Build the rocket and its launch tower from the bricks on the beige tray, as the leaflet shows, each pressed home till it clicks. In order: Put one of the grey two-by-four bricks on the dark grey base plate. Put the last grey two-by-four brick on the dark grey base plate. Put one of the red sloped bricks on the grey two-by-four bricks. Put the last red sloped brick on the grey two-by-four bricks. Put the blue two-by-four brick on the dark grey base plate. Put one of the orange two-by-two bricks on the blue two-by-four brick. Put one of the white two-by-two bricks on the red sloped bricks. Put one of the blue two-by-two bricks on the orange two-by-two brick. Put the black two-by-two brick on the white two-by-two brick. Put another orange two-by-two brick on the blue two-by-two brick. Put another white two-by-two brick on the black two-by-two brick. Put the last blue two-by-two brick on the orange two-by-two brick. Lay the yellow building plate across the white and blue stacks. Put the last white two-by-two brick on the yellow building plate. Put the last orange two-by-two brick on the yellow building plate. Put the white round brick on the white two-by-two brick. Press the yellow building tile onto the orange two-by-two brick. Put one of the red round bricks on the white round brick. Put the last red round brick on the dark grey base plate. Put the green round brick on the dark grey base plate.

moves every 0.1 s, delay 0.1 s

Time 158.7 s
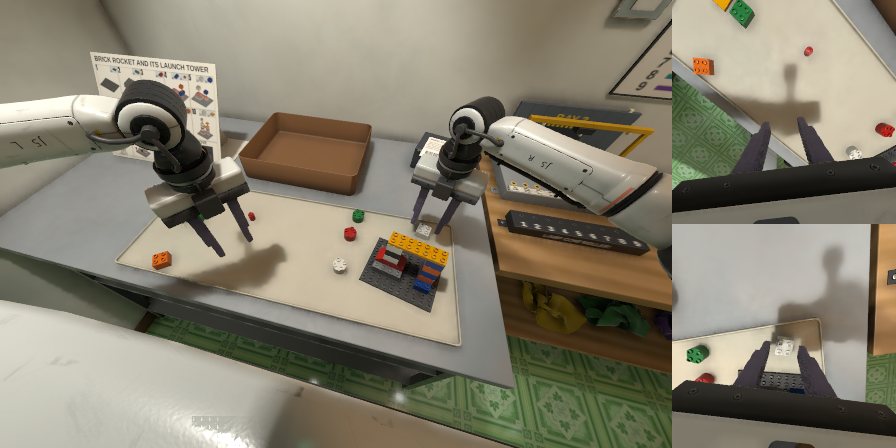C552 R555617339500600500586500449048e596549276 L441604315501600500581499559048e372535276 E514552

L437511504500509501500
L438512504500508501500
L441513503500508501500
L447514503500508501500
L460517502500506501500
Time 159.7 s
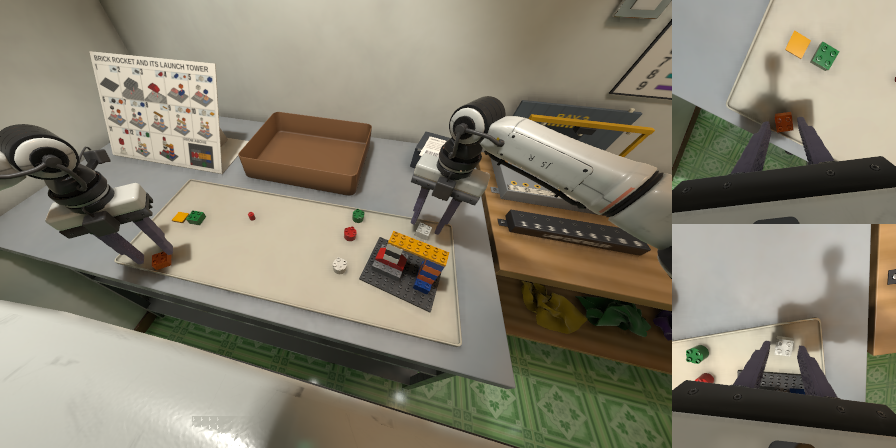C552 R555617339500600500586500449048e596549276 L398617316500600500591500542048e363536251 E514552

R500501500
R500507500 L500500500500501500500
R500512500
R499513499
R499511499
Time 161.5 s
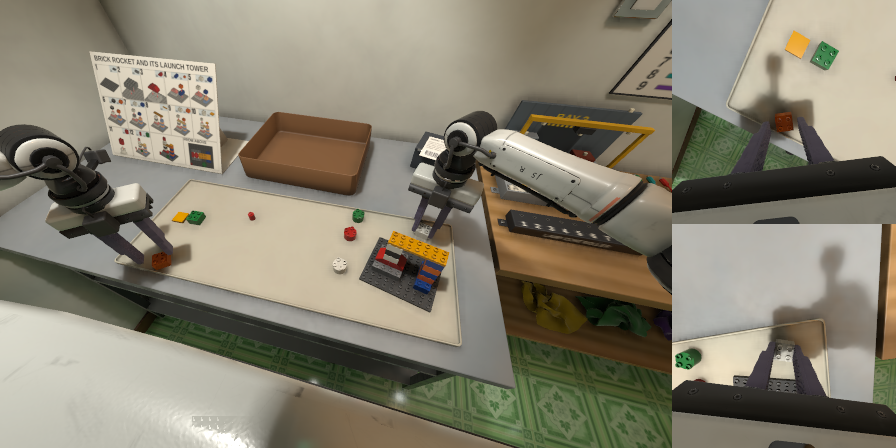C552 R554620338500600500586500449030e596550276 L397617316500600500591500541048e363536251 E514552

R485454485500498500500
R475455476499497500500
R467460468499497500500
R463467465499497500500
R464473466499497500500
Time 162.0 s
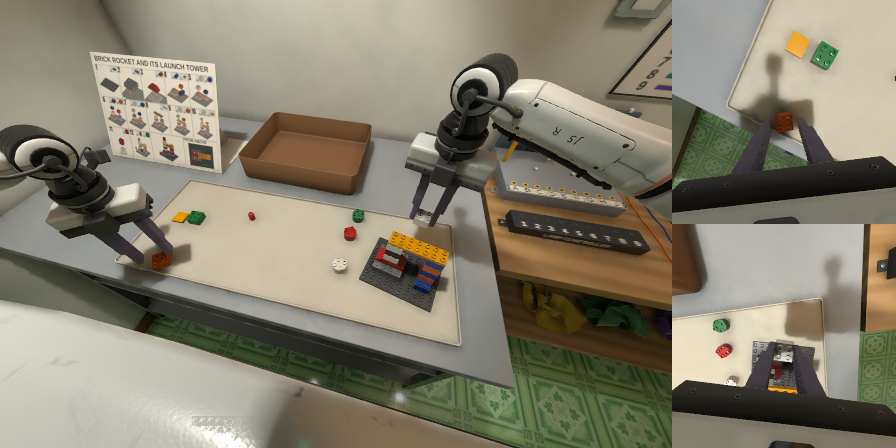C552 R542597327500600501588500452030e597540276 L397617316500600500591500541048e363536251 E514552

R470484471e493484505
R478497479e496487503
R487504488
R495503495
hold
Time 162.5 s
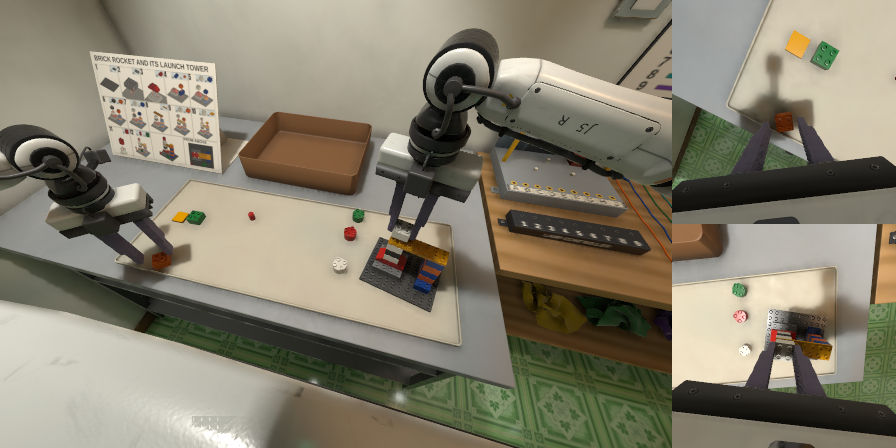C552 R530592315500600500589500454030e594536278 L398617316500600500591500541048e363536251 E514552

hold
R500500500500499500500
hold
hold
R500505501 L500506500
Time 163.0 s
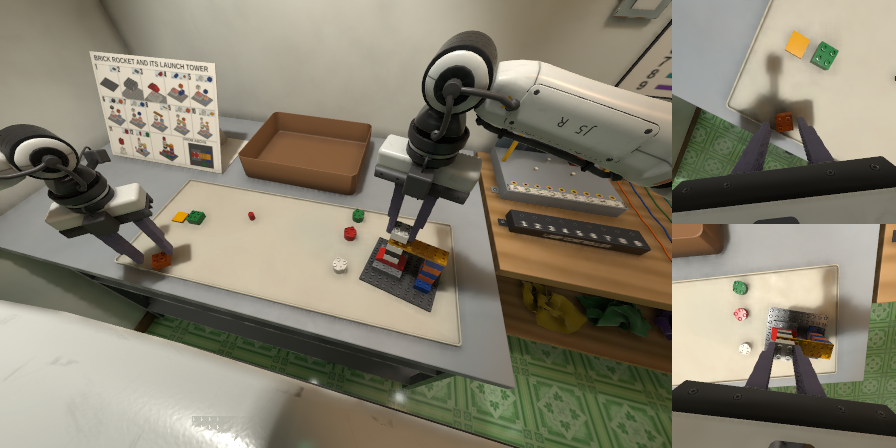C552 R530592315500600500589500455030e594536278 L398617316500600500591500541048e363536251 E514552

R500509501 L500511500
R499508500 L500512500
L500510500
R500501500 L500506500
hold
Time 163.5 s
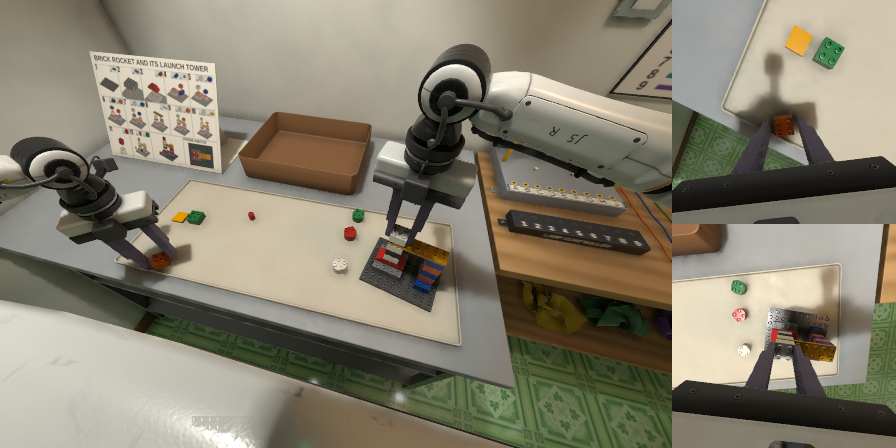C552 R530595315500600500589500455030e594537278 L397622316500600500591500541048e364536252 E514552

R500501501
R500503501
R500507500
R500512500
R500512499
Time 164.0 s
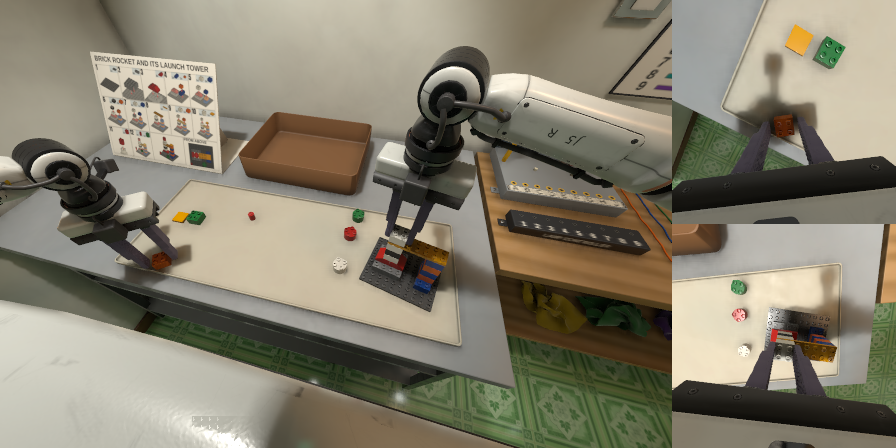C552 R530596316500600500589500455030e594538278 L398622317500600500591500541048e364536252 E514552

hold
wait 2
R500505500
R500501500
R500500500
R500500500500500500514 L500499500500500500460
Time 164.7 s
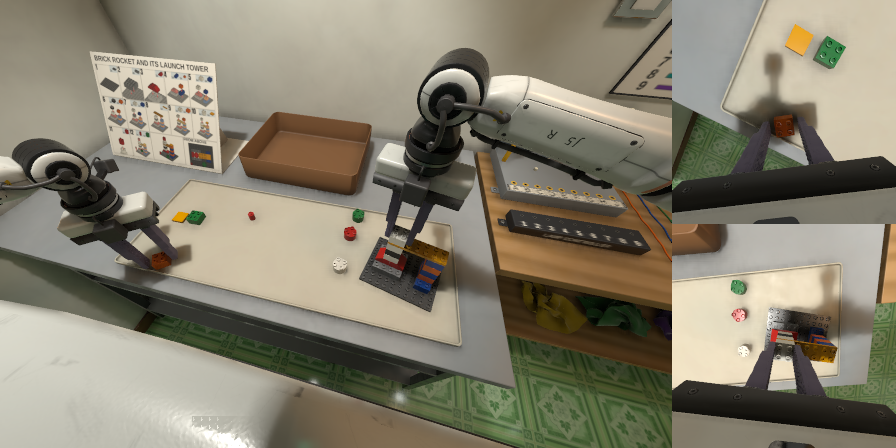C552 R530595315500600500589500455030e595538278 L397622316500600500591500541048e364536252 E514552

L500500500500500500460
L500500500500500500460
hold
L500500500500500500460
L500500500500500500470
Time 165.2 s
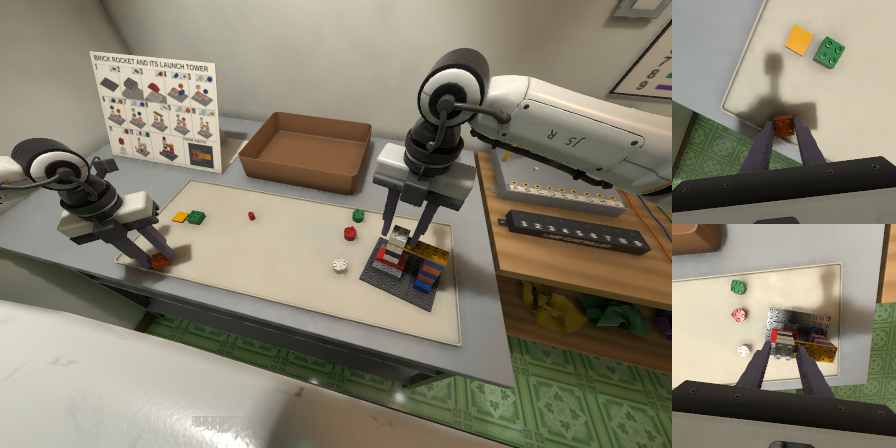C552 R530596315500600500589500455044e595538278 L397622316500600500591500541031e364536252 E514552

R500497500 L502499500
R501483500 L510490499
R505471498500500500504 L522480499500501500500
R523474490 L537478497500505500500
R543486484500501500500e536484475 L550481496500509500500
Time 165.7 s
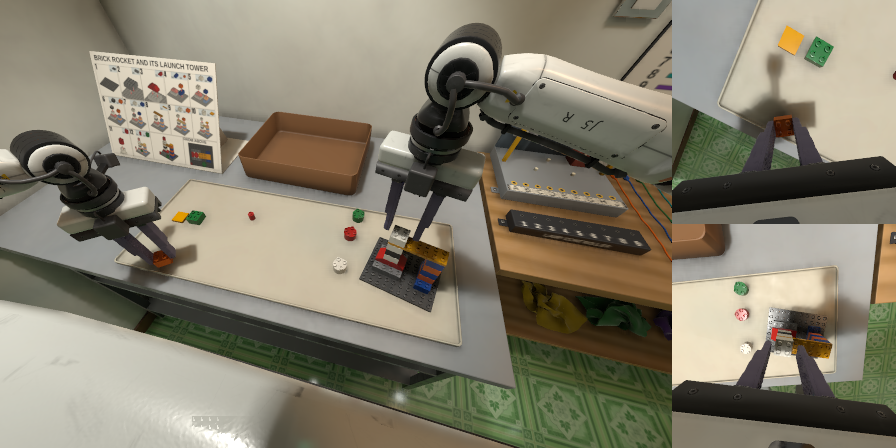C552 R532587314500600500589500455044e598534276 L404616316500600500592500539031e364536255 E514552

R554504479500502500500e545492465 L559483495499510500500
R555517477499502500500e546506459 L561484495499510500500
R556524477499502500500 L562485495500511499500
R556525478e522509475 L562485495500511499500e526493549
R556525478499501500500 L562485495500511499500e532490550
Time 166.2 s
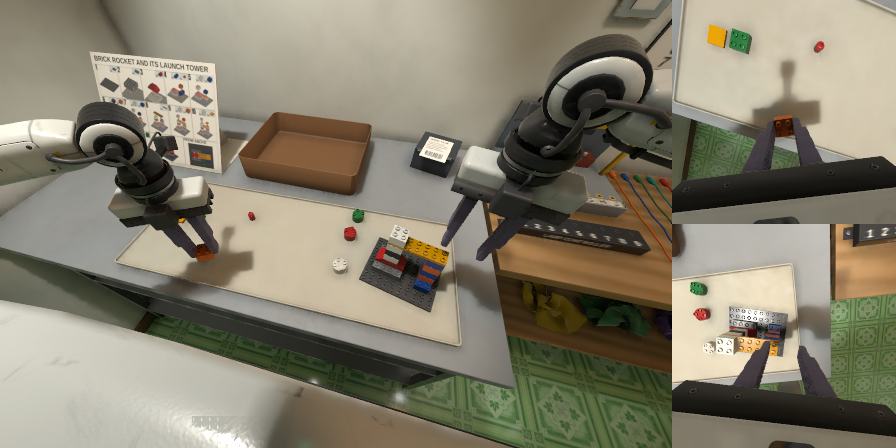C552 R562593303500600500588500452048e621535254 L437607314499600500598501521031e374535279 E514552

R556525478500502501500 L562485496500511499500e539491550
R553525478 L562485495499510500500e544493548
R547525481500501499500 L561485495499510500500e550490544
R535526486 L562485495500511499500e554489538
R522523491 L562485495500511499500e556489532
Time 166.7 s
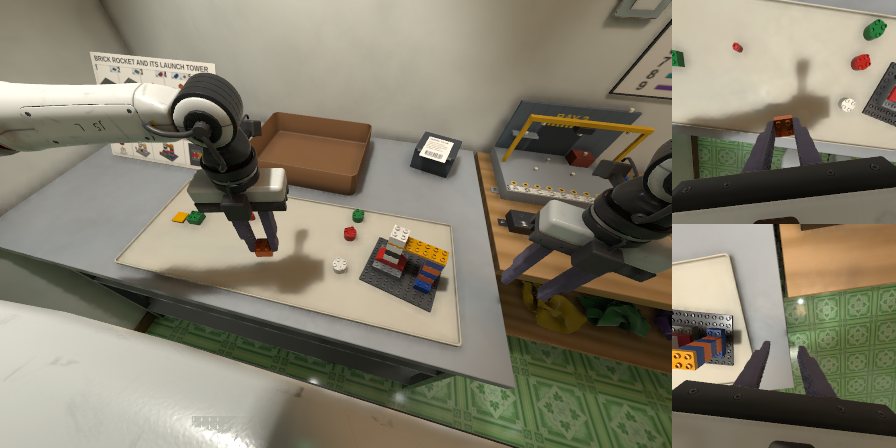C552 R589607292499600500586501450048e632540229 L470599311499600500600501501031e400529305 E514552

R511514496 L562485496500511499500e557489526
L562485496500511499500
L562485495500511499500
R500500500 L562485495500511499500
L562484495501511498500
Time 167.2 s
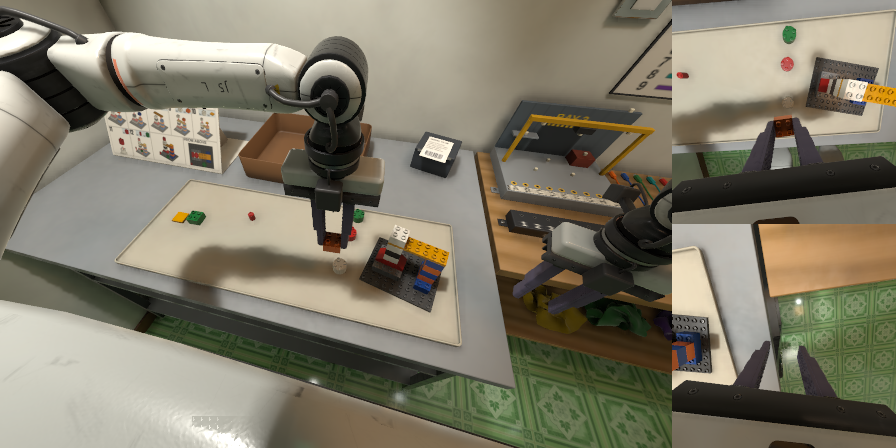C552 R594612291500600500586500450048e633541227 L505590309499600499598501480031e434524315 E514552

L562485496501510498500
L562486496500510499500
L561490496500511499500
L554501497501510499500
L543512498501508498500
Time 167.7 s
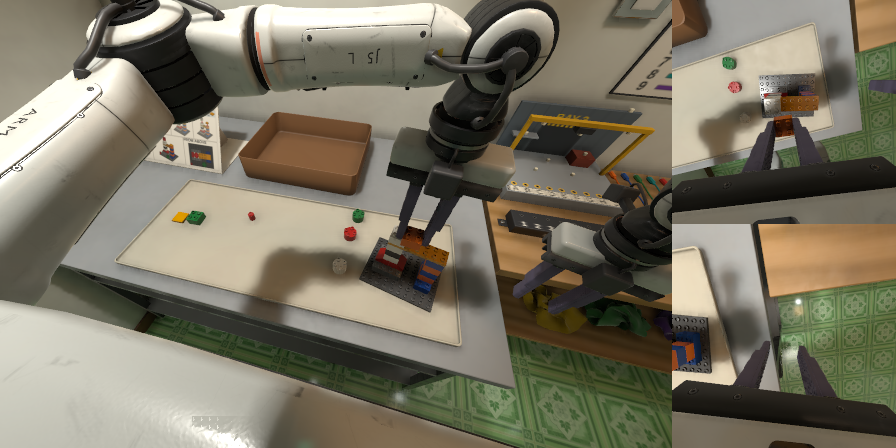C552 R594612291500600500586500450048e633541227 L538584306499600499592501461031e467522310 E514552

L526520500501505498500
L510522501501503499500
L502515502
hold
L499501501
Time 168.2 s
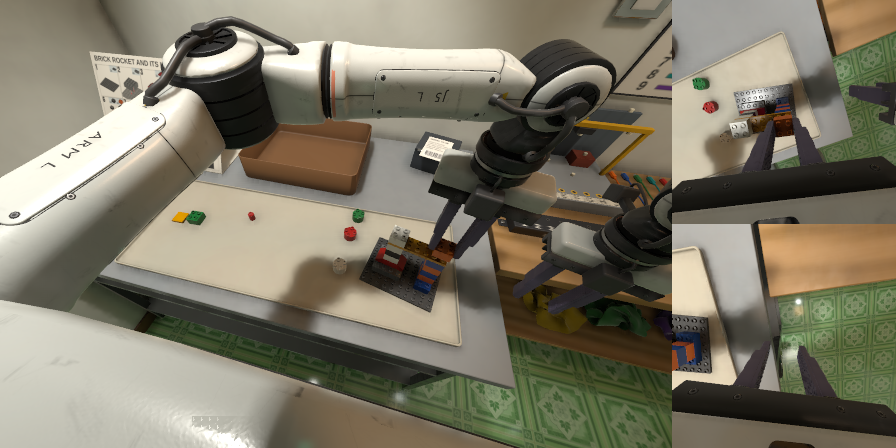C552 R594612291500600500586500450048e633541227 L548592306500600500589500454031e473527308 E514552

hold
hold
hold
L500504500
L500507501
L501506501
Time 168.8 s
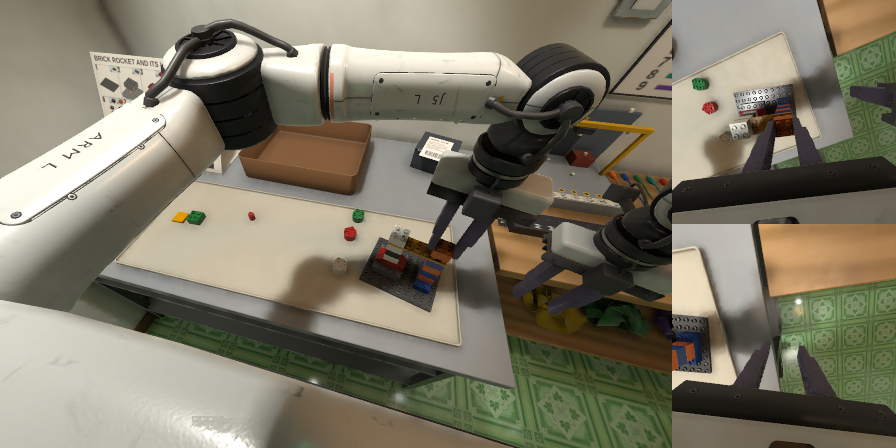C552 R594612291500600500586500450048e633541227 L548593306500600500589500454031e473527309 E514552

hold
L500501500
L500502499
hold
L501503500
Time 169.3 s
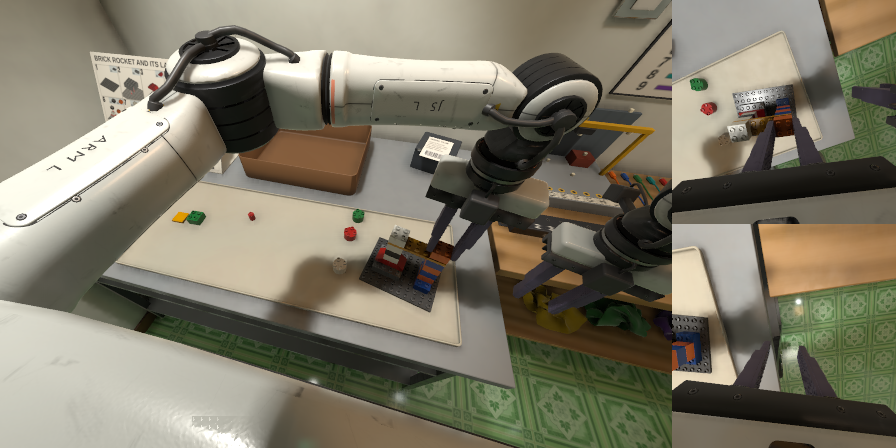C552 R594612291500600500586500450048e633541227 L548594306500600500589500455031e473528309 E514552

L500509500
L500514499
L500513499
hold
hold
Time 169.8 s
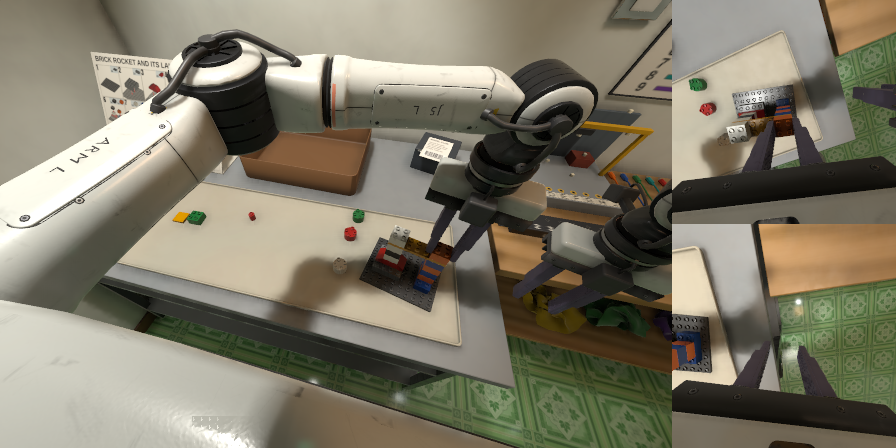C552 R594612291500600500586500450048e633541227 L548595306500600500589500454031e473528309 E514552

L500507500
L500501500499500500514
L500500500
hold
hold
hold
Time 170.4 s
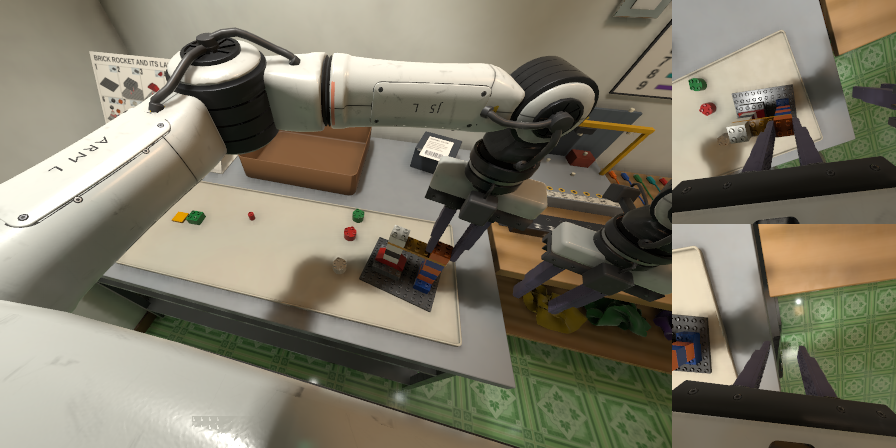C552 R594612291500600500586500450048e633541227 L548595306500600500589500454044e473528309 E514552

hold
L500497500
L499485500
R498499500 L496472501500498500504
R489492500 L480470506500492500500
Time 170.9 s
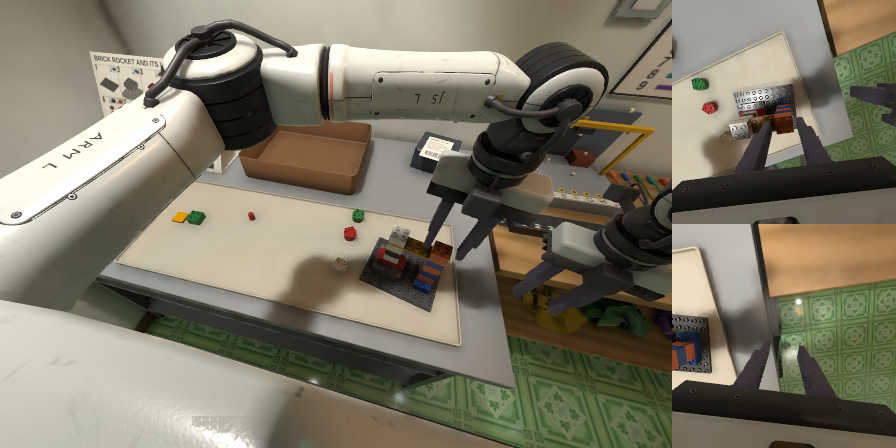C552 R593612291500600500586500450048e633541227 L547589306500600500590500456045e472525309 E514552

R478486500 L463476511500486500500
R463489499 L449489516500482500500e451490514
R450495499 L443503517500480500500
R443499499 L441511517500480501500
R441501499 L441513517499480501500
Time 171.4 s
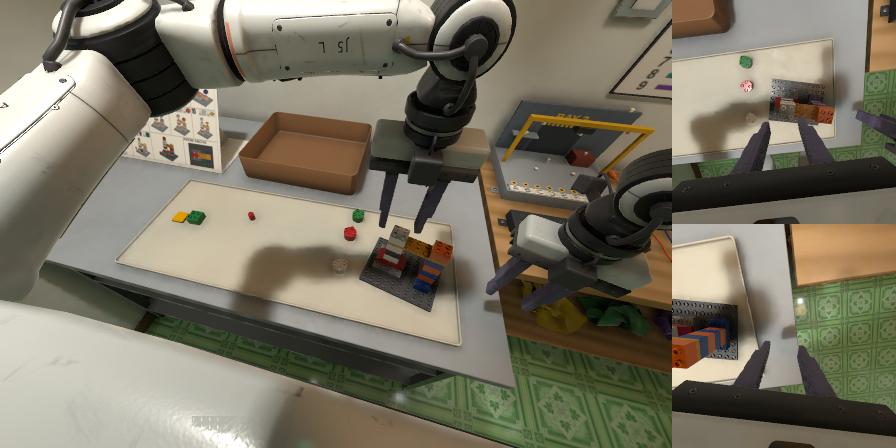C552 R572607290500600500586500450048e628541241 L521584314501600501599500487049e445522315 E514552

R440502498 L441513518499480501500
R440502499 L441514518499480501500
R439501499 L441514517500480501500
R439501499 L441513517500480501500e446505486
R440501499 L441512517500480501500
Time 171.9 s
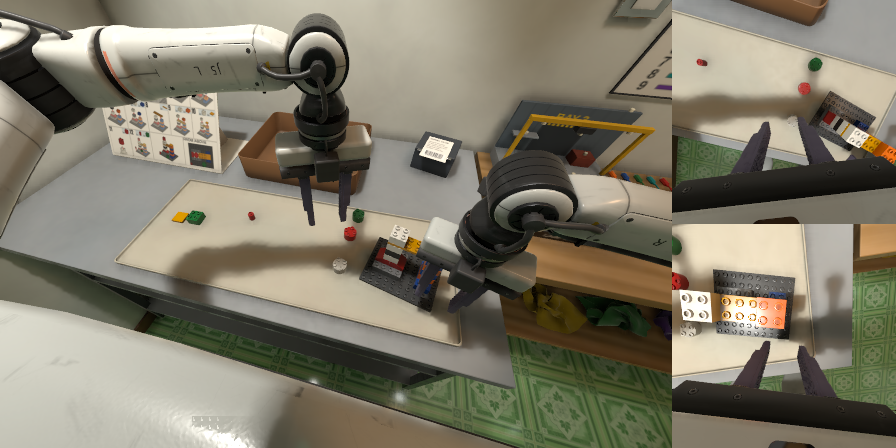C552 R538608289501600500586499450048e609545266 L488592323500600500597500525049e414526311 E514552

R440501499 L442512517500480501500
R440502501 L442513517499480501500
R442503506 L441513518500481500500
R449504519 L441513518500481500500
R458505533 L442513517500480501500e468505473
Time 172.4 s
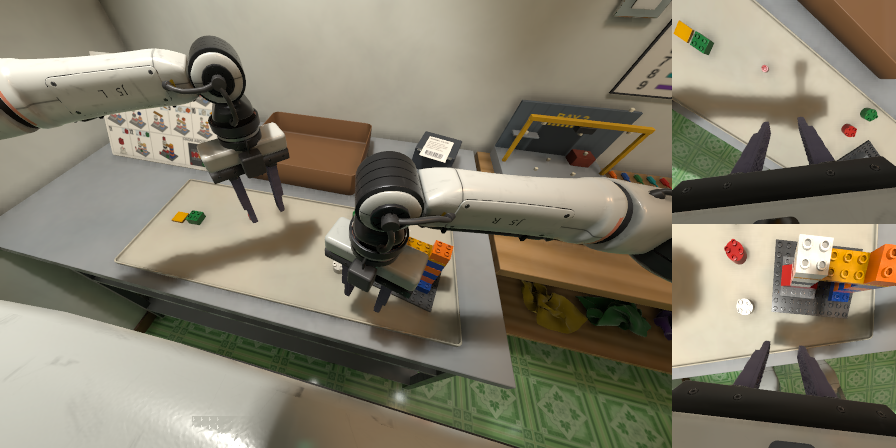C552 R507610292501600500586499450048e581546283 L456598333501600500581499559049e389531297 E514552

R477507544 L442513517500480501500e473503474
R494509547 L442512518500480501500
R502514539 L442512518500481501500
R503517526501500501500 L442513517500481501500
R503512513 L442513517501480501500
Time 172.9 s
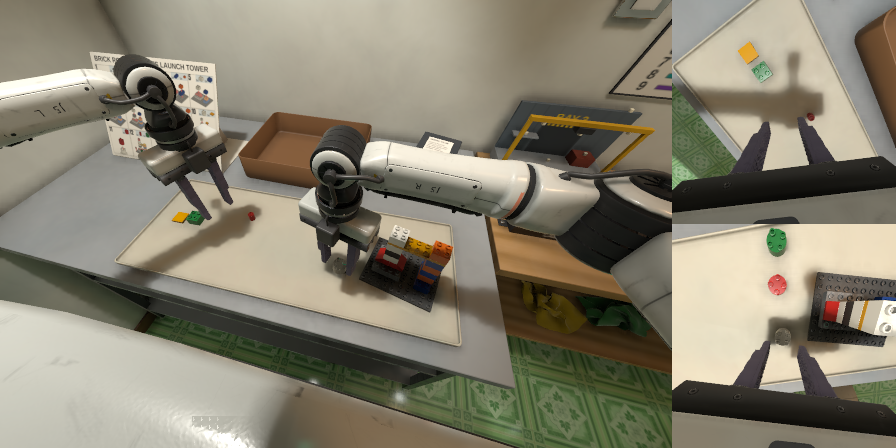C552 R501616312500600499586499449048e571548285 L424606342500600499553501585049e377534284 E514552

R502504505 L443512517501480501500
L446513516500482500500
L452516515500484500500
L464518511501488501500
L477518507501493501500
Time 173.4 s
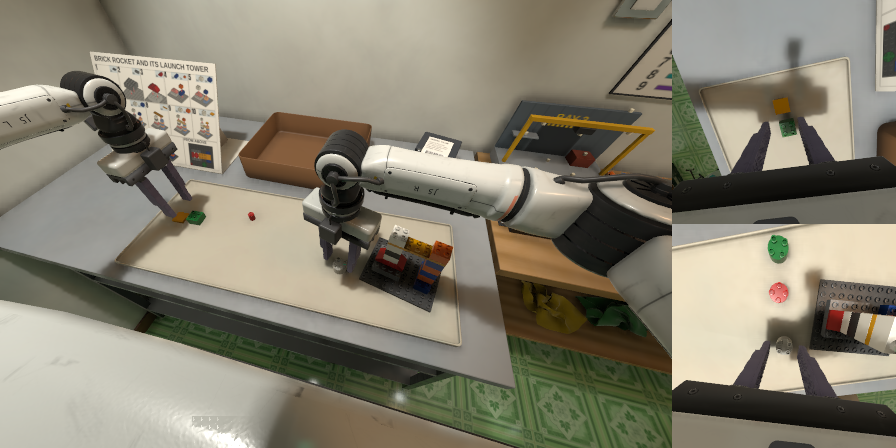C552 R501617313500600500586500450048e571549285 L398613349501600499525501597049e374536279 E514552

L489512504501497501500
hold
hold
hold
R500506500
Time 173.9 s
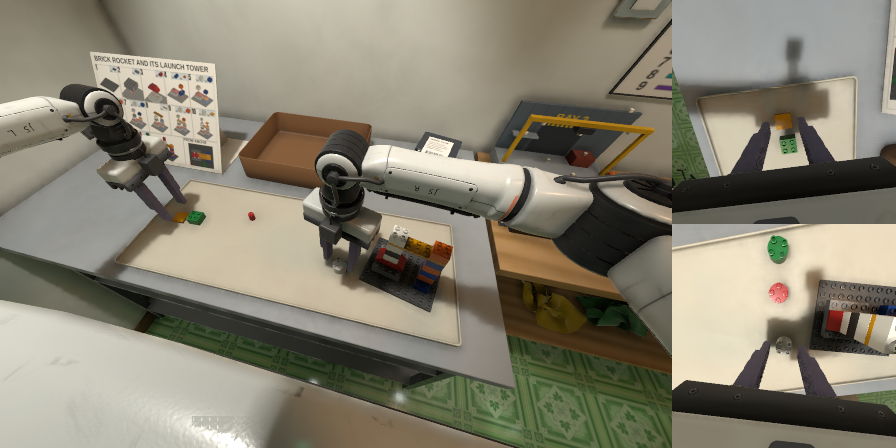C552 R501617313500600500586500450048e571549285 L394617351500600500521500598049e374537279 E514552

R500512500500501500500
R499514500
R499512500
R500507500
hold
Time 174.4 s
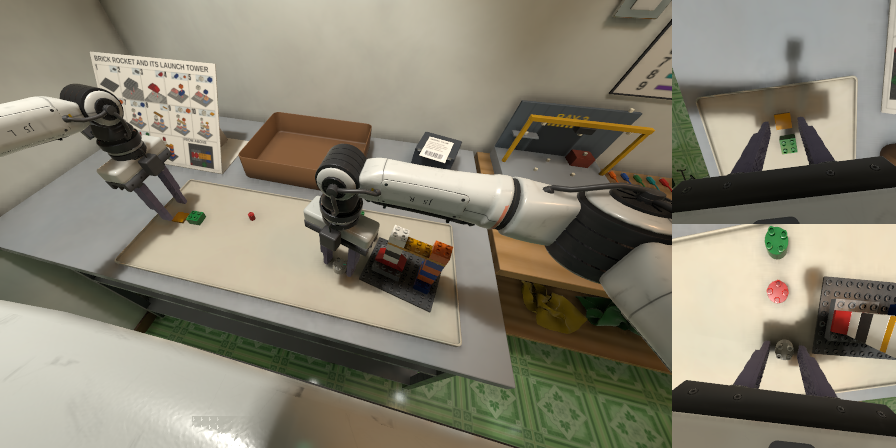C552 R501623314500600500586500449048e571551285 L394617351500600500521500598049e374537279 E514552

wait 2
R500500500500500500460
R500500500500500500460
R500500500500500500460
R500500500500500500460
hold
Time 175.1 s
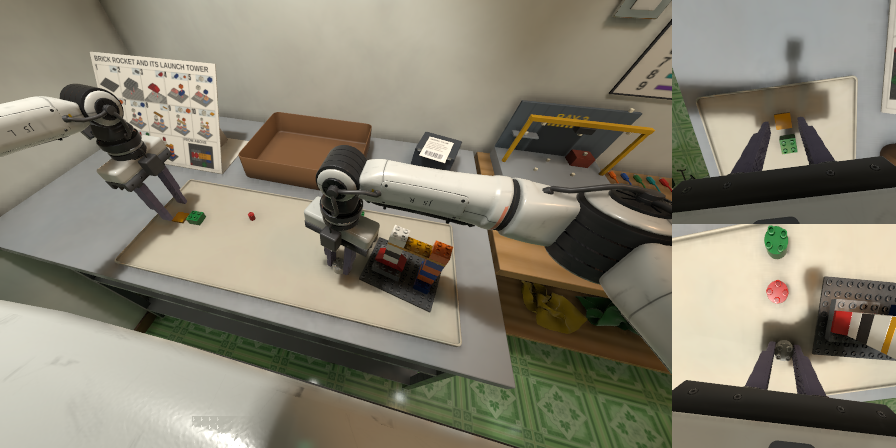C552 R501623314500600500586500449030e571551285 L394617351500600500521500598049e374537279 E514552

hold
R500492500
R500479500
R500465500
R501456500500499500500
R507452500500498500500
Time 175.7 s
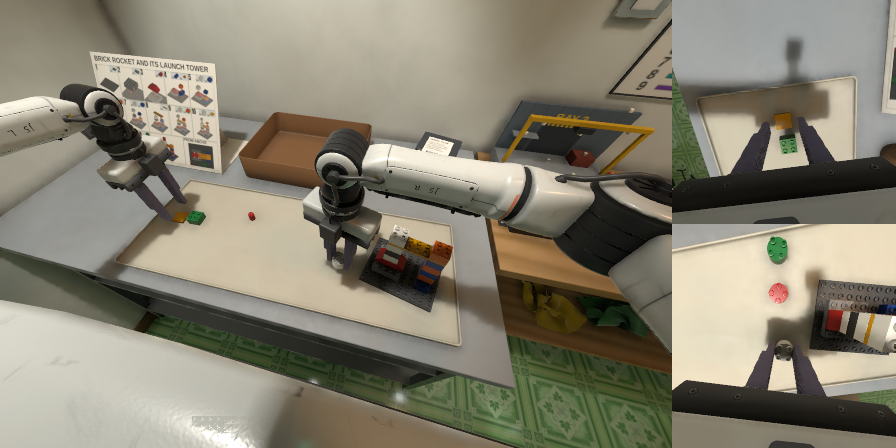C552 R501612314500600500586501449030e571544286 L394617351500600500521500598049e374537279 E514552

R518452501499498500500
R531457502499498500500
R541466502499498500500
R545475502500498499500
R543483501500498499500e532482486
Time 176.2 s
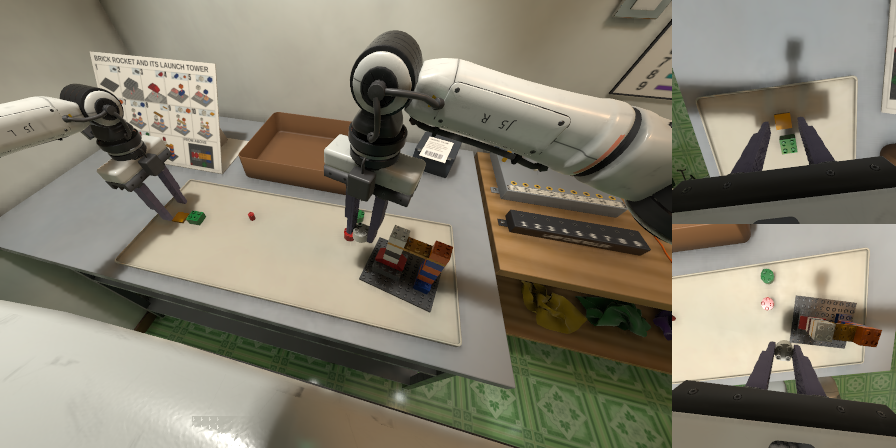C552 R514590314499600500588501452030e582535283 L394617351500600500521500598049e374537279 E514552

R534493501 Le499497501
R523503501
R513507501
R505505501
R501501500
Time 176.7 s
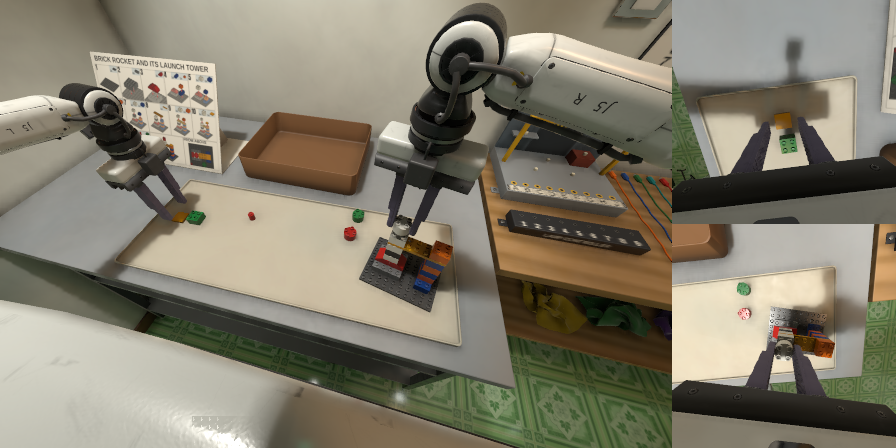C552 R530587315500600500589500454030e594531278 L394617351500600500521500598049e374537279 E514552

hold
hold
R500504501 L500508500500499500500
R500508501499499500500 L500515499
R500507501 L500516499
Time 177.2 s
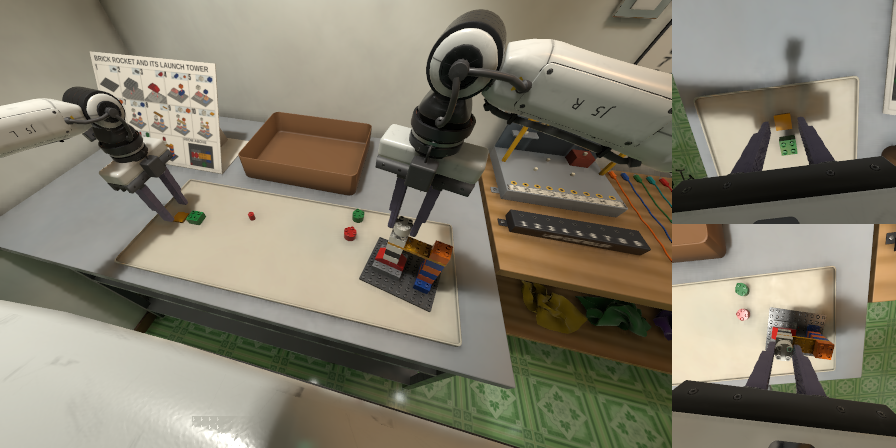C552 R530589315500600500589500454030e594532278 L394620350500600500521500598049e374537280 E514552

R500503501500500500500 L500513499
R500501500 L500508499
R499501500
R499502499
R500503499
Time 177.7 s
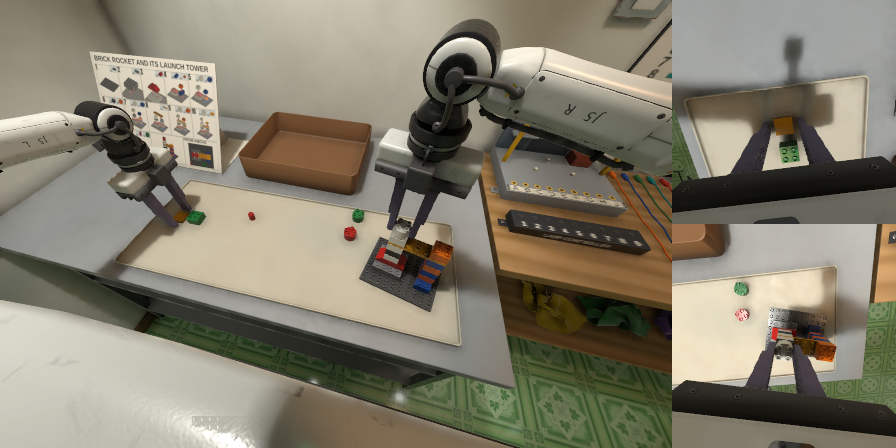C552 R530590316500600500589500454030e594533278 L394624350500600500521500598049e374538280 E514552

R500507499
R500512499
R500512499
hold
hold
hold
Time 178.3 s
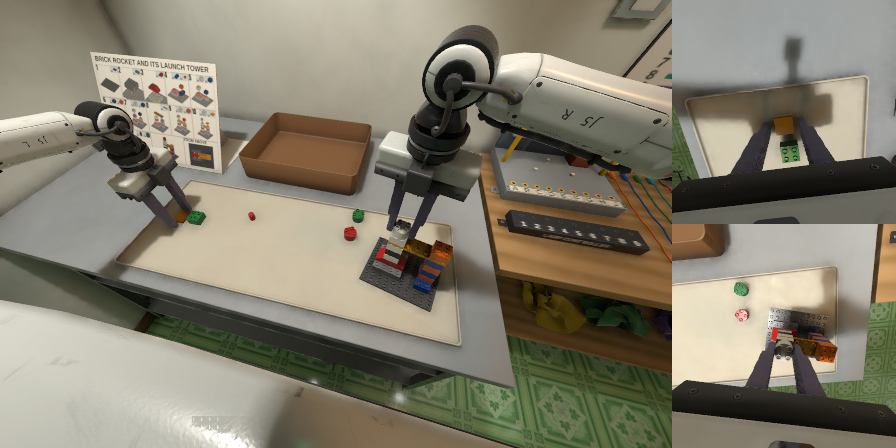C552 R530591316500600500589500454030e595533278 L394624350500600500521500598049e374538280 E514552

hold
L500500501
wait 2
R500505499
R500500499 L500501501
hold
R500499500500500500514 L500500500500500500460
L500500500500500500460
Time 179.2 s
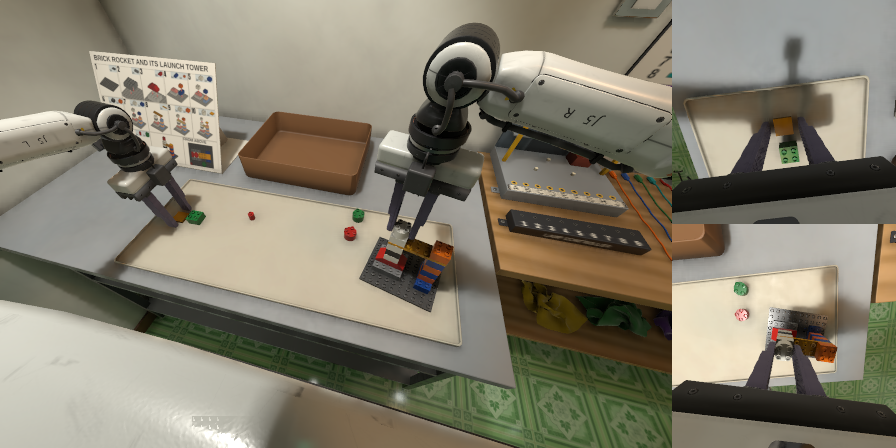C552 R530591315500600500589500454030e595533278 L394624350500600500521500598049e374538280 E514552

L500500500500500500460
R500500500
L500500500500500500460
hold
R500497500 L500498500
R501484500 L501484500
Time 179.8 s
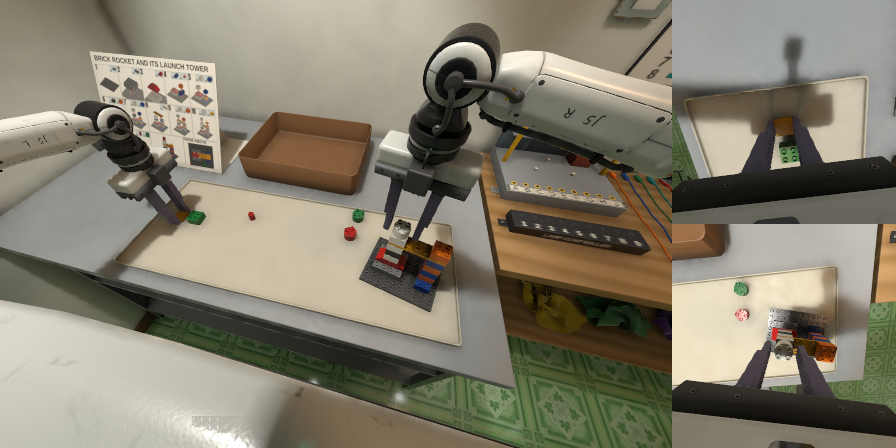C552 R530591315500600500589500454044e595533278 L394624350500600500521500598031e374538280 E514552

R506472500500499500504 L504469499500502500500
R524476499500495500500 L518462494500509500500
R545490499500492500500 L535462490499515500500
R556508499499491500500 L549469486499519500500
R558522499499491500500 L557479483499520500500
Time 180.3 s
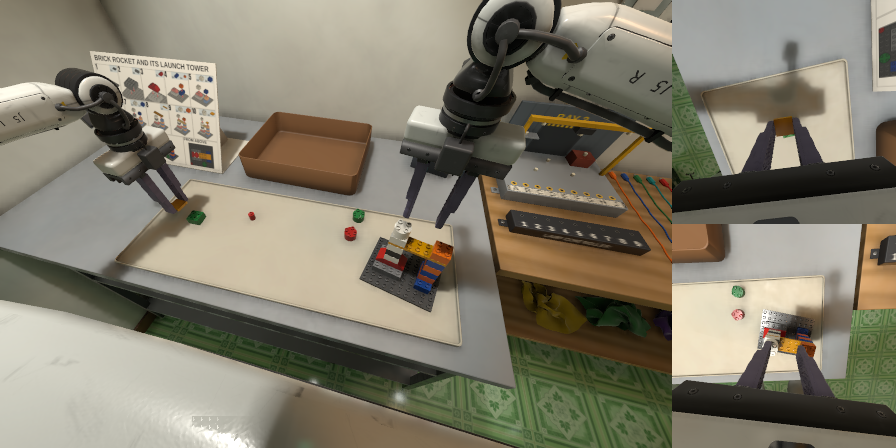C552 R544582315500600500592500462048e605530270 L404607348500600501536500593031e374535279 E514552

R557528499500490500500 L560486483499520500500e510493514
R557529499500490500500 L562488482499520499500
R558529499500490499500 L562488482499520499500
R557529498500491499500 L562488482499520500500
R553529498500491500500 L562488482500520500500
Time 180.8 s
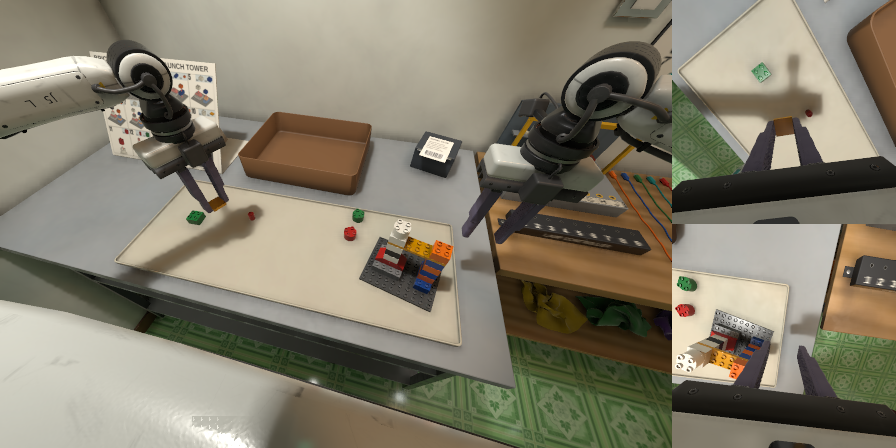C552 R575597315499600500598500480048e621539254 L438599338499600500568501573031e383532291 E514552

R548529499500492500500 L561488482500520499500e531489528
R536528500501494499500 L561488481499521499500
R523525500501496499500 L561488482499521499500
R511515499 L561488482500520499500
L561488482500519499500
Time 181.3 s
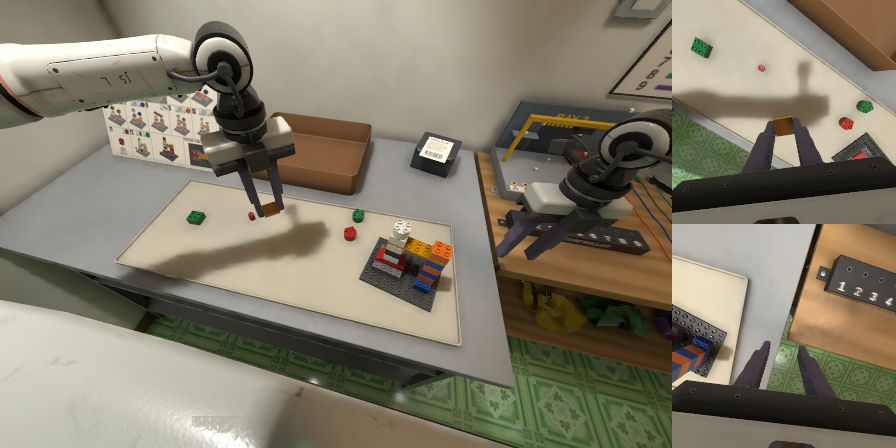C552 R595612314499600500600501491048e626543245 L471592328499600500591501541031e403527306 E514552

R499500500 L561487482500520499500
L561488482500520499500e554489516
L561488483500520499500
R500500500 L561488482500520499500
L561487482500520499500
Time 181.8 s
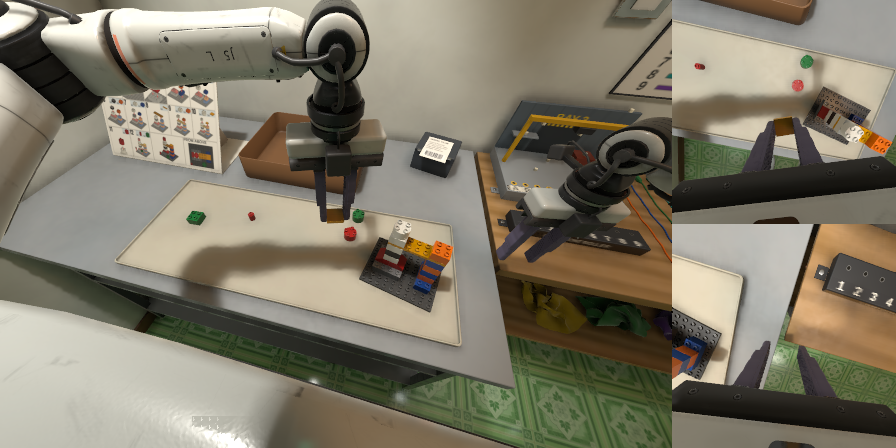C552 R595612314500600500600500491048e626543246 L502586320499600500600501508031e428523314 E514552

L561487482500520499500
L562489482500520499500
L560493483501520499500
L553504485501518499500
L542515488500515499500
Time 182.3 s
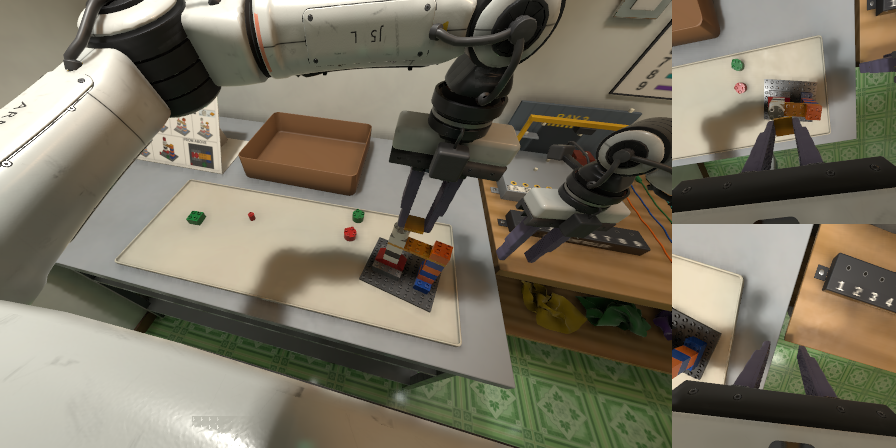C552 R595612314500600500600500491048e626543246 L538580309499600500594501466031e467520310 E514552

L525522494500510499500
L510522499501505498500
L501514501
L499505501500501500500
hold
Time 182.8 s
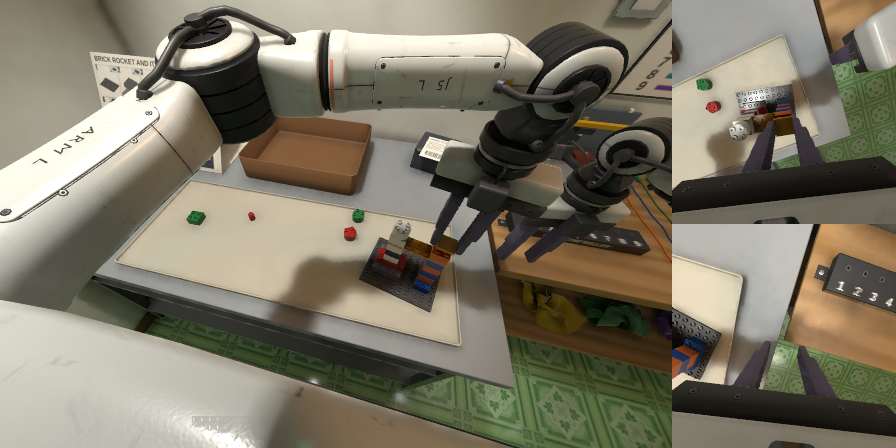C552 R595612314500600500600500491048e626543246 L548589306500600500589500454031e473525308 E514552

L500501500500500500500
hold
hold
L500504500500499500500
L500507499500498500500
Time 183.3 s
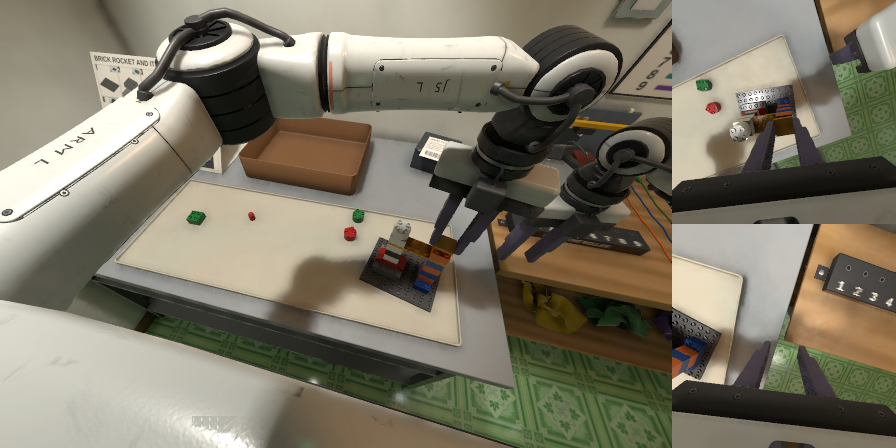C552 R595612314500600500600500491048e626543246 L548589306500600500589500454031e473525308 E514552

L499506499
hold
L501501500
L501501501
hold
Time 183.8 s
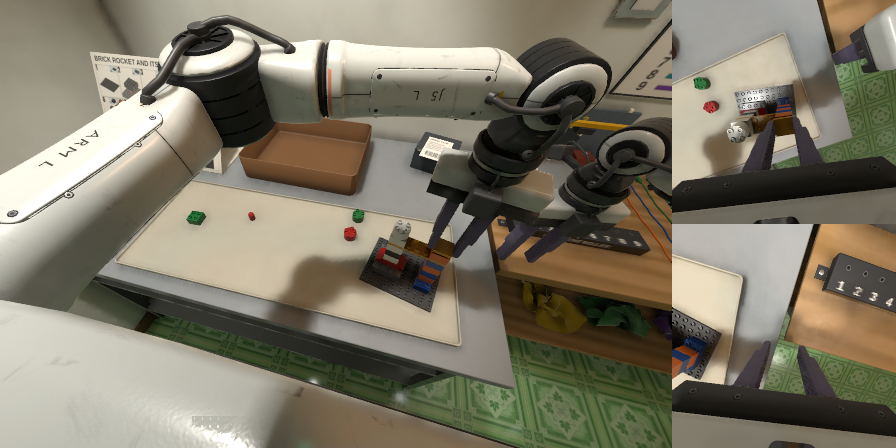C552 R595612314500600500600500491048e626543246 L548591306500600500590500455031e472526309 E514552

L499502501
L499506500
L499510500
L499512500
L498513500
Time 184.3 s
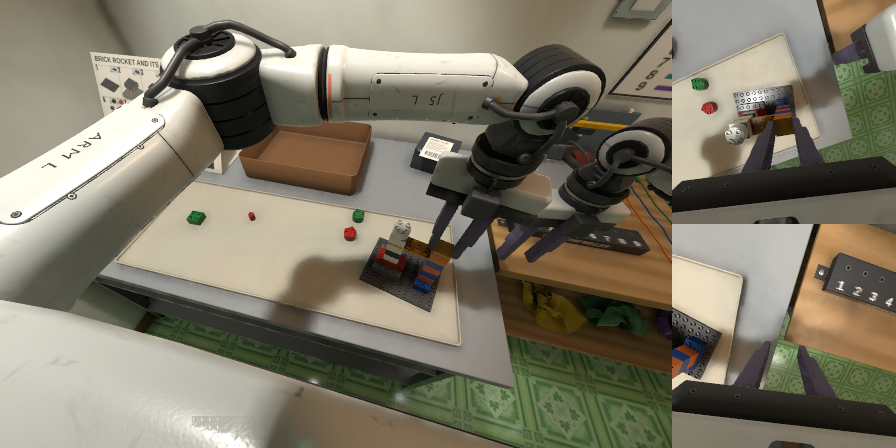C552 R595612314500600500600500491048e626544246 L548593306501600500589499455031e472527309 E514552

L498514500
hold
hold
L499506501
L499501501500500501513
L499500500
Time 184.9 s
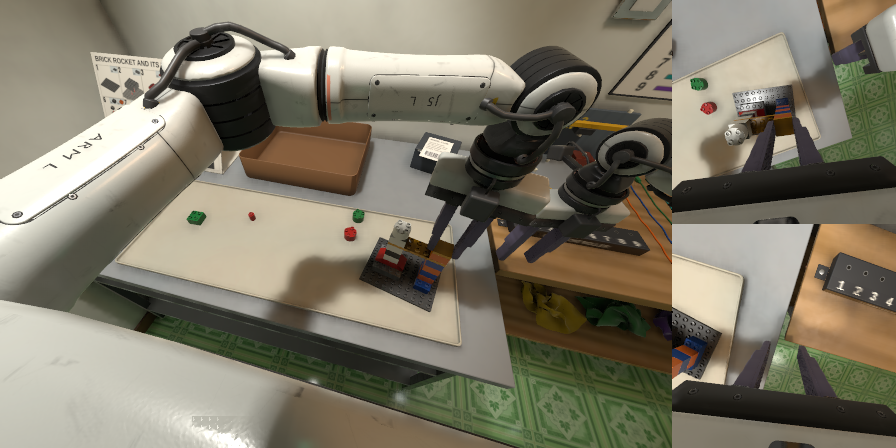C552 R595612314500600500600500491048e626544246 L548593306501600499589499455031e472527309 E514552

L499500500501500501500
hold
L501497501
L501484501
L498469501500500500488
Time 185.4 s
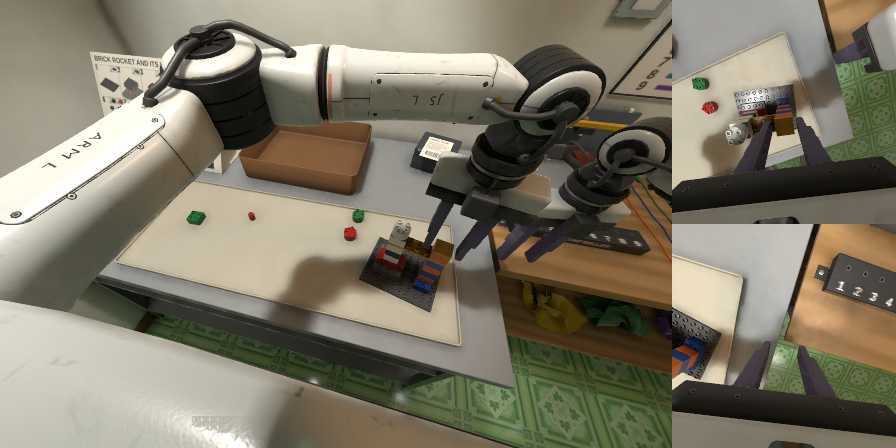C552 R595612314500600500600500491048e626543245 L548592306500600500589500455044e472525308 E514552

L488462504501500499500
R497500501500499500500 L475464511502500499500
R485500504500498500500 L460483518502500499500
R471500507500496500500 L449504522502500499500e446500515
R458500511500494500500 L444517524502500500500
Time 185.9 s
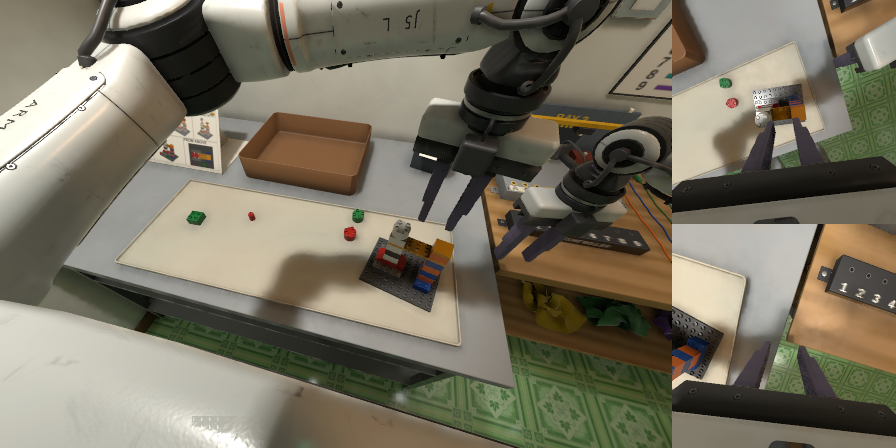C552 R591612316499600500600501493048e623544249 L534577312502600504589499455032e455519313 E514552

R449500513500493500500 L444520524502500500500
R444500514500493500500 L444522524502500500500
R441500515500493500500e469500536 L445522523502500499500
R440500516500492500500e465498536 L445521523502500499500
R441500516500492500500 L445521523502500499500
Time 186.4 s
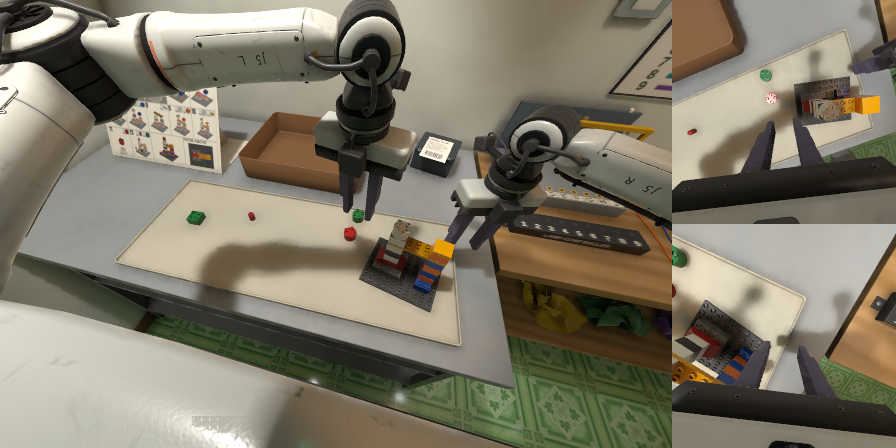C552 R562612323500600500600500506048e608545268 L504589325505600508589499455032e422527314 E514552

R441500515500492500500 L445521524502500500500
R441499515501492501500 L445521524503500500500
R441500515501492501500 L445521523503500499500
R441500515501492500500 L445521523502500499500e457510475
R444501514501493500500 L445522523502500499500e462508474
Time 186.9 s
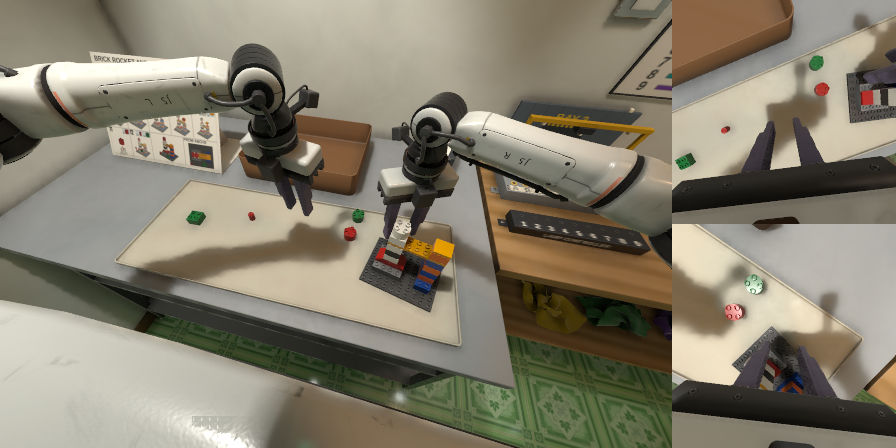C552 R529612331500600499598500522048e582544283 L473600338507599513589499455032e396534302 E514552

R450504513501494500500 L446521524503500499500e466507473
R463510510501495501500 L449521522503500500500
R477515506500497501500 L454522520502499500500
R490511503 L467523514502499500500
L479522509
